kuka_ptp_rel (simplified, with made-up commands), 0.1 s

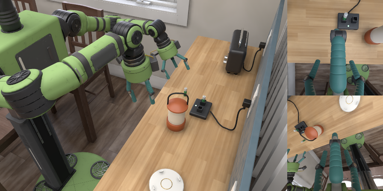R joints 105 6 -88 80 -82 88 -113, 495 64 293, 15 10 -98, 13 -99 -8, 60. L joints 0 65 6 111 60 -75 47, 481 436 136, 50 0 -87, 43 -87 25, 102. Torso joints 793. Camera 765 -451 823, -35 65 -67, 89 45 -3

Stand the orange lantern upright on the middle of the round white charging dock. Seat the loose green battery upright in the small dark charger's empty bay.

R: PTP_REL {A1 -1.18, A2 -2.84, A3 -0.60, A4 -2.75, A5 -2.06, A6 -2.63, A7 -1.15}
L: PTP_REL {A1 -0.02, A2 0.00, A3 0.02, A4 -0.07, A5 0.03, A6 0.04, A7 -0.06}
